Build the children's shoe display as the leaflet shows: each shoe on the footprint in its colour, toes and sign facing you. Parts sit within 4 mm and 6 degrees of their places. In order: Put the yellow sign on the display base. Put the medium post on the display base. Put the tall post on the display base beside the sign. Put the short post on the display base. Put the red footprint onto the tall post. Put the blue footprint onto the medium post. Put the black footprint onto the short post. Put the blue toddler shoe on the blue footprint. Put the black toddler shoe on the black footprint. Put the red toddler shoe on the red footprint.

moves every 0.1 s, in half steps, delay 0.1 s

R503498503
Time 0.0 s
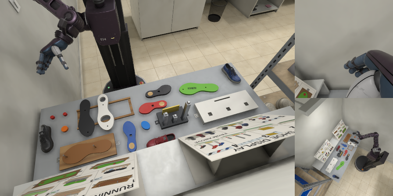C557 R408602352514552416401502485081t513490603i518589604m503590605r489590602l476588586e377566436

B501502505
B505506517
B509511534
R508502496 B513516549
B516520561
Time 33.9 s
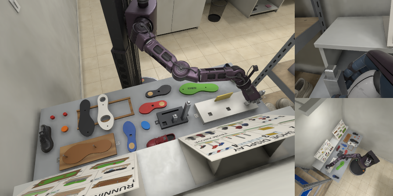C557 R639676365568570522522509403016t513523605i518551606m503553605r490546602l477548592e536649387

R488506508493500492500m500499500
R491506508496500492500
R492508507
R492508507498500496500
R495508503
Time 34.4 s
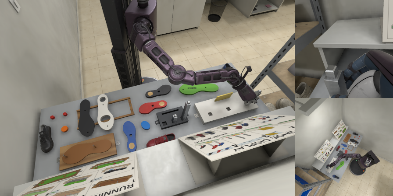C557 R636679366573566519522504403016t513523605i518551606m503553605r490546602l477548592e531653385

R497510503
R499510502
R499510504
R497506503
R499502502
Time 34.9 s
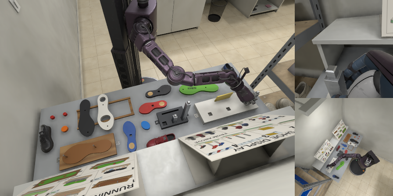C557 R636681366573566518522503403016t513523605i518551606m503553605r490546602l477548592e531655385

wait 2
Rt501509498i499493498
Rt500504499i500497499m500499500
Rt500499500i500501500m500501500
Rt500497500i500503500m500503500r500503500l500503500
Rt500495500i500504500m500505500r500505500l500505500
Rt500490500i500513499m500510500r500517500l499514500
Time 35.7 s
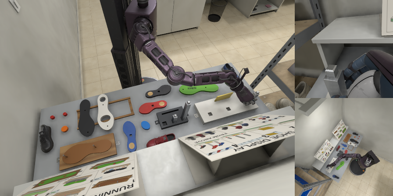C557 R636682366573566518522503403019t513522605i518553606m503554605r490546602l477549592e531655385

R497498503t500493500i500511499m500508500l500511501
Rt500496500i500507500m500505500l500510500
Ri500501500l500506500
Rt500501500r500502500
hold
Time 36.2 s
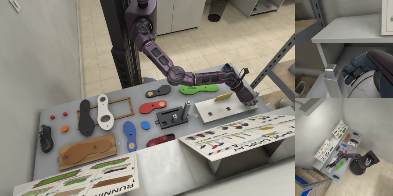C557 R636682366573566518522503403037t513514605i518564606m503564605r490563602l477564592e531655385

hold
R486486499
R473474496
R461464491
R456458490
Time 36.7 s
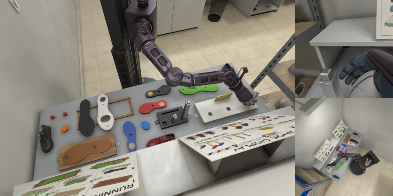C557 R633679365573566518522503402036t513515605i518564605m503564605r490564602l477565592e528654383

R448448491498498496500
R440440495495498493500e436478459
R427432495493498489500e426472455
R423424494493498489500
R422426491493498489500
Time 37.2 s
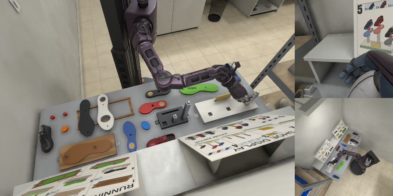C557 R616663363577562516523497403036t513515605i518564605m503564605r490564602l477565592e510648371

R429432492493498492500
R444448493
R461466497497498497500
R481484498
R494494501
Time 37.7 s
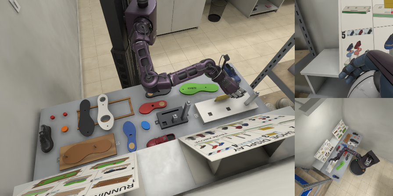C557 R604652361579559515523493403036t513515605i518564605m503564605r490564602l477565592e499644367

hold
R500498503
hold
B496498500
B486491501
B473482501
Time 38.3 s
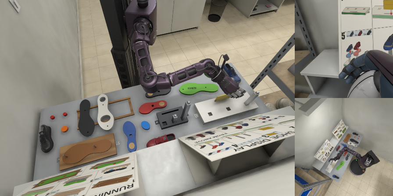C557 R603652361579559515524493403036t513515605i518564605m503564605r490564602l477565592e496643366

B463475501
B462474501
B467478501
B480487501
hold
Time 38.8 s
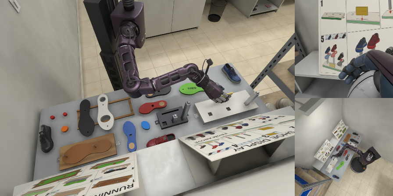C557 R583651354580559515524493403036t513515605i518564605m503564605r490564602l477565592e479643360

hold
hold
hold
hold
hold
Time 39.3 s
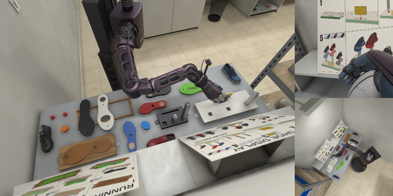C557 R583652354579559515524493403036t513515605i518564605m503564605r490564602l477565592e477643360

hold
hold
R486488499498500499500
R467474496
R444458490497500497500
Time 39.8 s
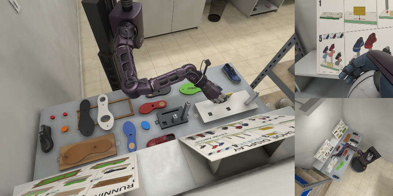C557 R582651354579559515524493403036t513515605i518564605m503564605r490564602l477565592e476643359

R426448487496498499500
R414448482
R408452480
R402464478499498504500
R400480478501498506500
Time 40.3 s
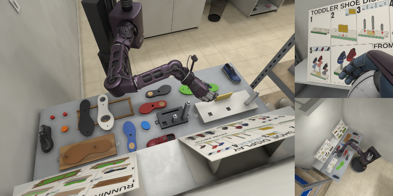C557 R564640349580559514525490404036t513515605i518564605m503564605r490564602l477565592e458634358

R400508478502498507500
R408536480504498508500
R424564485507498508500e424464531
R439582492508498509500
R457590496508500509500
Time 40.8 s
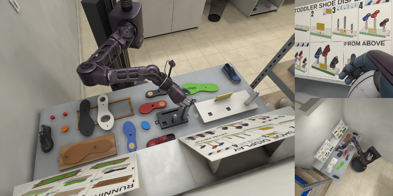C557 R539647344576563518527495404036t513515605i518564605m503564605r490564602l477565592e431620365

R470586502507500508500
R482568503
R489546504503500503500
R495524503
hold
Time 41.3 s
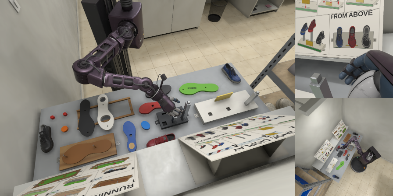C557 R533663344574565520527500404036t513515605i518564605m503564605r490564602l477565592e429621366

hold
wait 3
R504498501
hold
hold
R502500501
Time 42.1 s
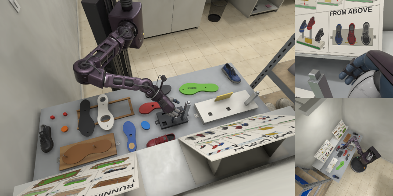C557 R533664344573565521527500404036t513515605i518564605m503564605r490564602l477565592e429621366

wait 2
R512510504
R524522509
R534530512
R537532512
R532528511
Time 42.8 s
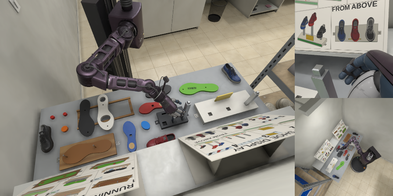C557 R537668345573565521527500404036t513515605i518564605m503564605r490564602l477565592e433624364

R525522510
hold
R505504504
hold
Rt500506500i500495500m500495500r500495500l500497500
hold
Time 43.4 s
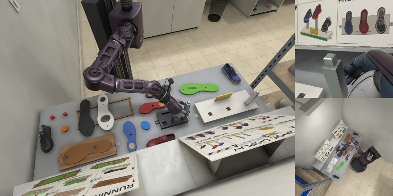C557 R542672346573565521527500404036t513515605i518564605m503564605r490564602l477565592e438627361

Ri500495500m500495500l500497500
Rt500505500i500494500m500495500r500496500l500496500
Rt500505500i500495500m500495500r500496500
Rt500505500i500494500m500495500r500496500l500496500
Rt500504500i500494500m500495500r500496500l500495500
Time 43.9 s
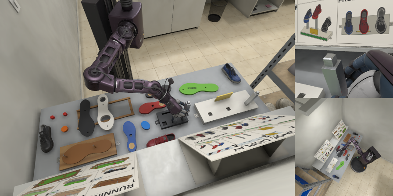C557 R542672346573565521527500404020t513523605i518555606m503556605r490557602l477560592e438627361

Rt500501500i500499500m500499500r500495500l500494500
Rt500506498i499498499m500499499r500493500l500492500
Rt501511497i499496498m500499499
hold
Ri500494498m500496499r500498500l500498500
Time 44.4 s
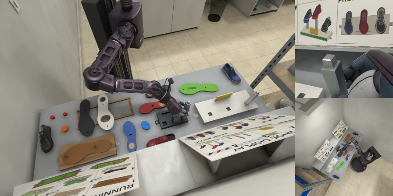C557 R542672346573565520527500404017t513525605i517554606m503554605r490549602l477551592e438627361

hold
hold
R500480503
R503458503
R511440499
R525434497
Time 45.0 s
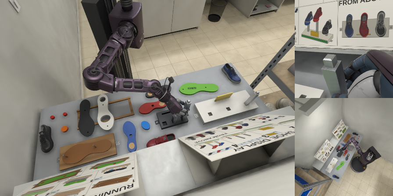C557 R542667346573565520527500404016t513525605i518553605m503554606r490547602l477549592e438626362

R557436500
R587442506499498502500
R607454514500498503500
R613464519502500504500
R615476523502502504500
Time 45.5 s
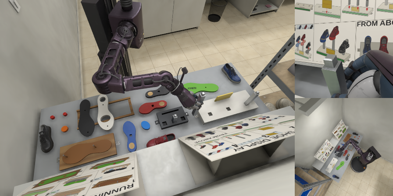C557 R560654347572566522528501404016t513525605i518553605m503554606r490547602l477549592e458633358

R615484526502502504500
R617492527502500504500e630520517
R617500527503500505500e622510527
R614512528502500507500
R611524525502502507500
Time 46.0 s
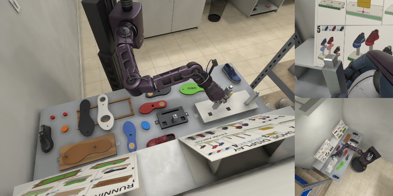C557 R586651352569569524528505404016t513525605i518553605m503554606r490547602l477549592e484638361

R600538522503502505500
R589550518502502504500
R562546509
R537536505
R516518500
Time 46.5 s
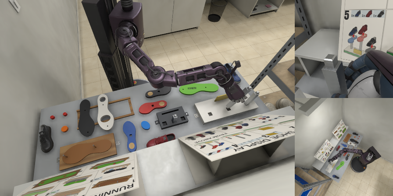C557 R610661357565572526528510404016t513525605i518553605m503554606r490547602l477549592e508641372

hold
R497500500
hold
hold
R499500502t500509497
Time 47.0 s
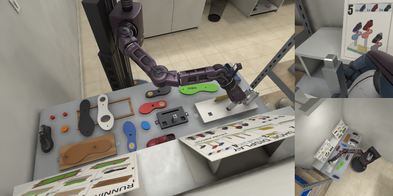C557 R612664357565571525527509404016t513525605i518553605m503554606r490547602l477549592e510642374

R496504502500500503500
R496506502501500506500
R496506502499500504500
R499506502
R502504501
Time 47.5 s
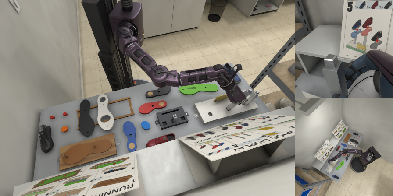C557 R612665357563573525527509404016t512525604i518553605m503554606r490547602l477549592e510642374

R503502500
hold
R500498503498500496500
R496500505497500495500
R491502505495500493500
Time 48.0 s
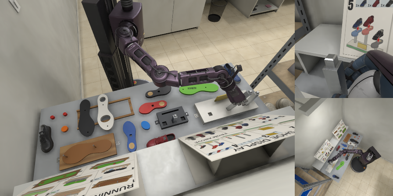C557 R612666357564572524527508404016t512525604i518553605m503554606r490547602l477549592e510643374

R487504507495500493500
R487504507496500492500
R488504508496500492500
R488504508498500493500e483504489
R490504510497500495500e485500490
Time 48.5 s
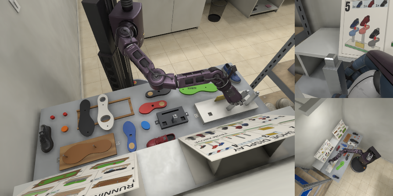C557 R610668358569569522527503404016t512525604i518553605m503554606r490547602l477549592e505646372

R491506508497500495500
R491508508
R493508505
R496510502
R497510503498500499500
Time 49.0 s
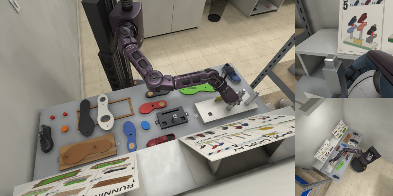C557 R608670359571568521527501404016t512525604i518553605m503554606r490547602l477549592e503646370

R497510503t501509498i500495499m501496498
R497508503
R499504502
hold
hold
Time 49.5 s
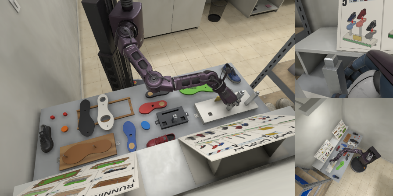C557 R608672359571567520527500404016t513525604i518554605m504554605r490547602l477549592e503648371

Rt500505499i500497499m500497499
Rt500501500i500499500m500499500
Rt500498500i500502500m500502500r500502500l500502500
Rt500496500i500504500m500504500r500504500l500504500
Rt500492500i500509500m500508500r500512500l500511500
Rt500491500i500509500m500508500r500510500l500511500
Rt500494500r500509500l500509500
Rr500507500l500508499
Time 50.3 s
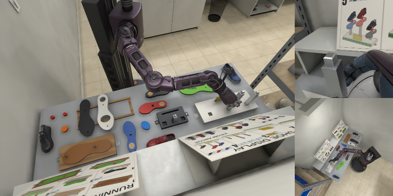C557 R608672359571567520527501404034t513516605i518563606m504562605r490558602l477560592e503648371

hold
Rl500503500
Ri499499500
hold
hold
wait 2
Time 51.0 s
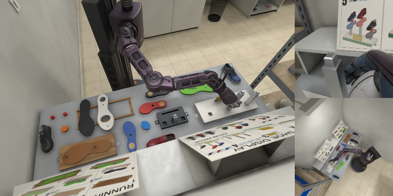C557 R608672359571567520527501404036t513515605i517563606m504564605r490564602l477566592e503648371

R497498503
hold
R496498502
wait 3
R486486499
R473474496
R461462491
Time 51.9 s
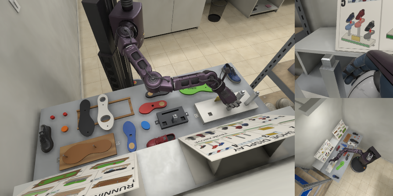C557 R606670358571567520527500404036t513515605i517563606m504564605r490564602l477566592e500647369

R453462491
R442466486
R427472482
R409478476500500497500
R398486474497500495500
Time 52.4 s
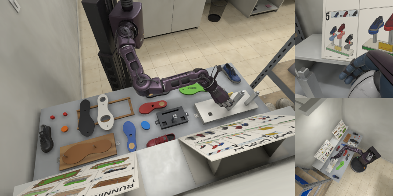C557 R592663354571567520527500404036t513515605i517563606m504564605r490564602l477566592e490644363

R392492472
R390496473495498496500
R392500475
R391504476
R392508477
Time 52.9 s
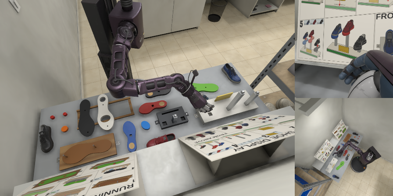C557 R565662347574565518527496404036t513515605i517563606m504564605r490564602l477566592e462638358

R392516477500500503500
R394524481502500504500e407448523
R397532484503500505500
R400542487505500504500
R405552490503500505500
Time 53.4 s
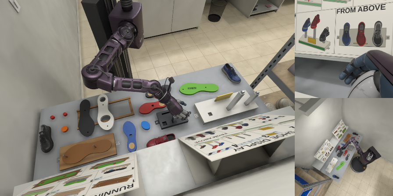C557 R539667342573566519526498404036t513515605i517563606m504564605r490564602l477566592e438625362

R414560495
R429560499
R450550501502500501500
R468536502
R486520502
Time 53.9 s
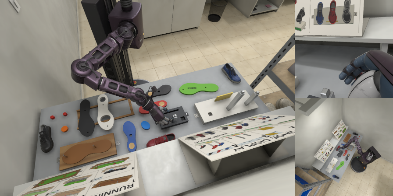C557 R521681340572567520526500404036t513515605i517563606m504564605r490564602l477566592e425622368

hold
hold
hold
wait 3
R504500501
hold
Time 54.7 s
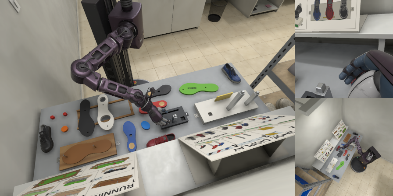C557 R520683340571567520526500404036t513515605i517563606m504564605r490564602l477566592e424624368

hold
hold
R512510504500498500500
R522522508
R534530509
R535534510
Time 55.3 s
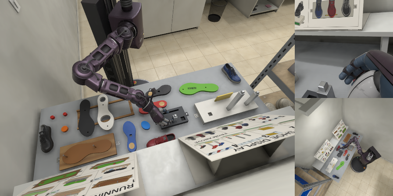C557 R522685341571567520527500404036t513515605i517563606m504564605r490564602l477566592e426625367

R532528511
R527522509
hold
R505504504
hold
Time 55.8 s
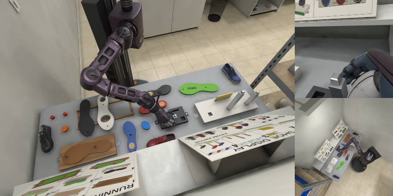C557 R529691342571567520527500404036t513515605i517563606m504564605r490564602l477566592e433630364

Rt500506500i500494500m500495500r500495500l500497500
hold
Ri500494500m500495500r500495500l500497500
Rt500505500i500494500m500495500r500495500l500497500
Rt499504500i500494500m500495500r500495500l500497500
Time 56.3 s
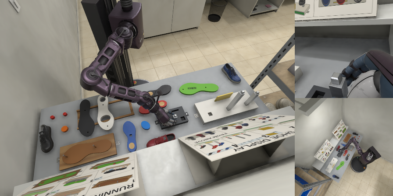C557 R529691343571567520527500404026t513520605i517558606m504559605r490559602l477563592e433630364

Rt499505500i500494500m500495500r500495500l500497500
Rt500504500i500493500m500495500r500495500l500496500
Rt500499500i500499500m500495500r500495500l500495500
Rt500503499i500497499m500499500r500493500l500491500
R502500501t501509498i500495498m500499499l500490500
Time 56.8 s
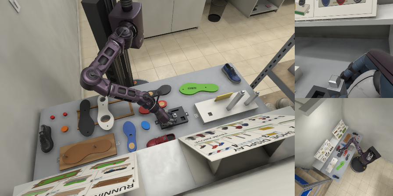C557 R528691343571567520527500404018t513522605i517552606m504553606r490552602l477558592e433630364

Rt501514497i500494498
Rt501512497m500498499
Ri500493498m500497499r500499500
hold
hold
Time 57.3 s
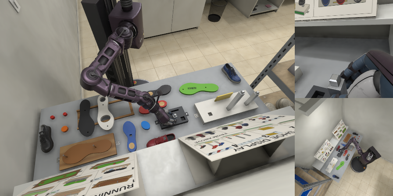C557 R529691343571567520527500404016t513524605i518552606m504554606r490546602l477548592e433630364

R502482501
R503462503
R510446503
R522440505
R549438506502500504500
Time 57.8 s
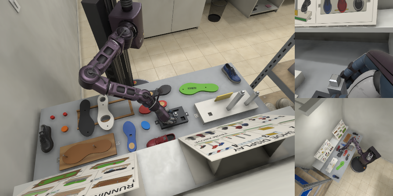C557 R529685343571567520527500404016t513524605i518552606m504554606r490546602l477548592e431628364

R576442510505502507500
R598452515507502508500
R606460516507502508500
R609474518505500507500
R609488521505502507500
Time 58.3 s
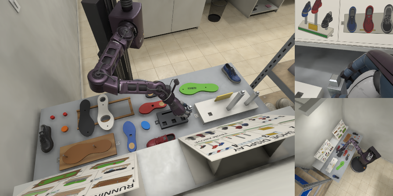C557 R548672345568570522526506404016t513524605i518552606m504554606r490546602l477548592e445630359

R609508521505502507500e612534492
R604522517505502507500
R594538514
R578548512500502503500
R555544508
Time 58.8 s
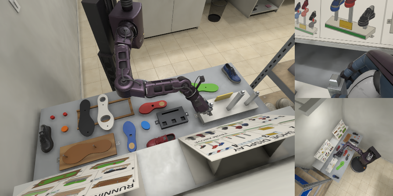C557 R576676349564573525525512404016t513524605i518552606m504554606r490546602l477548592e476641359

R535534505
R514518501
hold
hold
R497498503500500500500
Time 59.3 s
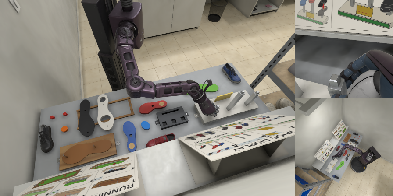C557 R582682350563573525524512404016t513524605i518552606m504554606r490546602l477548592e481643361

hold
R499498502
R499500502
R497504503500502500500
R497508503502504501500
R497510503
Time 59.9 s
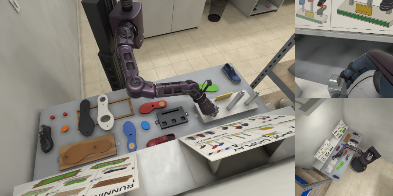C557 R582683350563573525524512404016t513524605i518552606m504554606r490546602l477548592e481643360

R499508502
R502504501
R506502499
R506500499498500499500
R502500501497500497500t501509498i499492498m500496498
